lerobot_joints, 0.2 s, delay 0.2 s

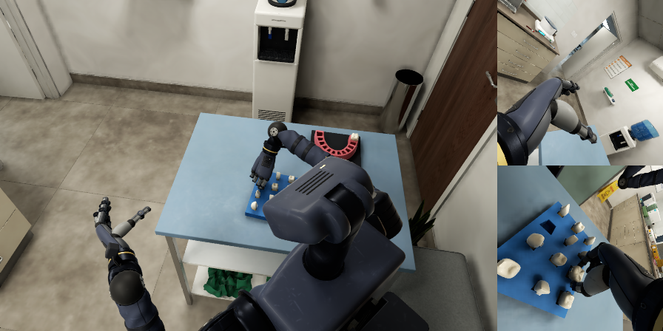R joints 41 38 -31 71 83 -99 -114, 538 -292 897, 23 7 -97, -56 83 -7, 17, tips 15 23 125, 15 68 126, 6 43 74, -10 40 66, -22 39 59. L joints 11 18 15 139 40 -66 87, 510 217 1229, 58 -81 -5, -81 -58 5, 96, tips 15 12 123, 21 -106 124, 4 -106 125, -13 -107 122, -28 -104 102. Torso joints 766. Base. Camera -101 321 1997, 50 -43 -75, -64 -77 1
{"right_j1.pos": 40.9, "right_j2.pos": 38.3, "right_j3.pos": -30.6, "right_j4.pos": 70.6, "right_j5.pos": 83.0, "right_j6.pos": -98.6, "right_j7.pos": -114.3, "right_grip.pos": 18, "right_thumb_x.pos": 15.0, "right_thumb_y.pos": 23.5, "right_thumb_z.pos": 125.1, "right_index_x.pos": 15.1, "right_index_y.pos": 68.3, "right_index_z.pos": 126.1, "right_middle_x.pos": 6.2, "right_middle_y.pos": 43.2, "right_middle_z.pos": 73.8, "right_ring_x.pos": -9.7, "right_ring_y.pos": 40.2, "right_ring_z.pos": 65.9, "right_little_x.pos": -21.7, "right_little_y.pos": 39.3, "right_little_z.pos": 59.4, "left_j1.pos": 11.4, "left_j2.pos": 18.2, "left_j3.pos": 14.5, "left_j4.pos": 139.4, "left_j5.pos": 39.6, "left_j6.pos": -66.0, "left_j7.pos": 86.6, "left_grip.pos": 100, "left_thumb_x.pos": 15.1, "left_thumb_y.pos": 12.0, "left_thumb_z.pos": 123.1, "left_index_x.pos": 21.1, "left_index_y.pos": -105.6, "left_index_z.pos": 124.2, "left_middle_x.pos": 4.0, "left_middle_y.pos": -106.2, "left_middle_z.pos": 125.3, "left_ring_x.pos": -12.6, "left_ring_y.pos": -106.9, "left_ring_z.pos": 121.5, "left_little_x.pos": -28.2, "left_little_y.pos": -104.4, "left_little_z.pos": 102.2, "t1.pos": 765.5, "forward.pos": 0.0, "left.pos": 0.0, "turn_left.pos": 0.0}

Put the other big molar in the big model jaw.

{"right_j1.pos": 41.3, "right_j2.pos": 38.7, "right_j3.pos": -30.3, "right_j4.pos": 71.6, "right_j5.pos": 83.4, "right_j6.pos": -99.3, "right_j7.pos": -113.3, "right_grip.pos": 0, "right_thumb_x.pos": 17.0, "right_thumb_y.pos": 44.4, "right_thumb_z.pos": 118.9, "right_index_x.pos": 18.2, "right_index_y.pos": 49.6, "right_index_z.pos": 119.9, "right_middle_x.pos": 6.2, "right_middle_y.pos": 43.2, "right_middle_z.pos": 70.8, "right_ring_x.pos": -9.7, "right_ring_y.pos": 40.2, "right_ring_z.pos": 61.7, "right_little_x.pos": -20.7, "right_little_y.pos": 39.3, "right_little_z.pos": 56.4, "left_j1.pos": 11.3, "left_j2.pos": 18.2, "left_j3.pos": 14.6, "left_j4.pos": 139.4, "left_j5.pos": 39.7, "left_j6.pos": -66.0, "left_j7.pos": 86.6, "left_grip.pos": 100, "left_thumb_x.pos": 15.1, "left_thumb_y.pos": 12.0, "left_thumb_z.pos": 123.1, "left_index_x.pos": 21.1, "left_index_y.pos": -105.6, "left_index_z.pos": 124.2, "left_middle_x.pos": 4.0, "left_middle_y.pos": -106.2, "left_middle_z.pos": 125.3, "left_ring_x.pos": -12.6, "left_ring_y.pos": -106.9, "left_ring_z.pos": 121.5, "left_little_x.pos": -28.2, "left_little_y.pos": -104.4, "left_little_z.pos": 102.2, "t1.pos": 765.5, "forward.pos": 0.0, "left.pos": 0.0, "turn_left.pos": 0.0}
